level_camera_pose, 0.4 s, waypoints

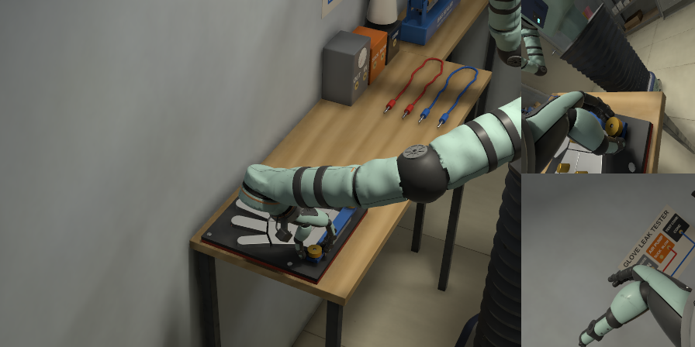R 293 614 1604, -90 -17 -41, -42 5 91, 81, tips 13 -10 103, 18 89 104, 3 89 105. L 83 1049 1144, 1 100 0, -90 1 -44, 35, tips 12 -15 105, 20 -63 105, 5 -63 105. Base. Camera 1096, -1 60 80, 100 2 0
R573654651410483459458505591081t500500500i500500500m500500500 L521762536501600500410501456035t500500500i500500500m500500500 B500500500

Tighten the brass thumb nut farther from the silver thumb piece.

L521762536500600500474500404035i500501500
